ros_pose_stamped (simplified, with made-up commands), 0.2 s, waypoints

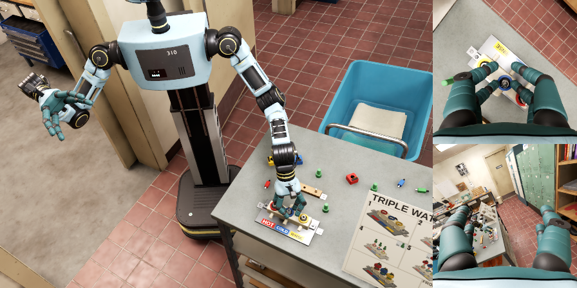R 474 -214 1408, 65 75 -7, 69 -63 -35, 112, tips 19 -66 131, 19 66 131, -19 66 131, -19 -66 131. L 562 409 962, 42 7 -90, 17 -99 0, 19, tips 19 17 131, 19 -18 131, -19 -17 131, -19 18 131. Base. Camera 1210 337 2080, -65 -13 -75, -3 99 -15
right_pose: {position: {x: 0.4741, y: -0.2144, z: 1.4082}, orientation: {x: -0.709, y: -0.182, z: -0.560, w: 0.388}}
right_gripper: {position: 0.1117}
right_thumb: {thumb_x: 0.0186, thumb_y: -0.0658, thumb_z: 0.1312}
right_index: {index_x: 0.0186, index_y: 0.0657, index_z: 0.1312}
right_middle: {middle_x: -0.0186, middle_y: 0.0657, middle_z: 0.1312}
right_ring: {ring_x: -0.0186, ring_y: -0.0657, ring_z: 0.1312}
left_pose: {position: {x: 0.5617, y: 0.4094, z: 0.9621}, orientation: {x: -0.972, y: -0.083, z: -0.219, w: 0.017}}
left_gripper: {position: 0.0189}
left_thumb: {thumb_x: 0.0186, thumb_y: 0.0173, thumb_z: 0.1311}
left_index: {index_x: 0.0186, index_y: -0.0178, index_z: 0.1308}
left_middle: {middle_x: -0.0186, middle_y: -0.0175, middle_z: 0.1309}
left_ring: {ring_x: -0.0186, ring_y: 0.0176, ring_z: 0.1309}
base: {forward: 0.0000, left: 0.0000, turn_left: 0.000}

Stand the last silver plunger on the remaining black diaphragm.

right_pose: {position: {x: 0.4739, y: -0.2143, z: 1.4083}, orientation: {x: -0.709, y: -0.182, z: -0.560, w: 0.388}}
left_pose: {position: {x: 0.5596, y: 0.4110, z: 0.9759}, orientation: {x: -0.972, y: -0.085, z: -0.219, w: 0.017}}
left_gripper: {position: 0.0217}
left_thumb: {thumb_x: 0.0186, thumb_y: 0.0193, thumb_z: 0.1311}
left_index: {index_x: 0.0186, index_y: -0.0179, index_z: 0.1308}
left_middle: {middle_x: -0.0186, middle_y: -0.0195, middle_z: 0.1309}
left_ring: {ring_x: -0.0186, ring_y: 0.0196, ring_z: 0.1309}
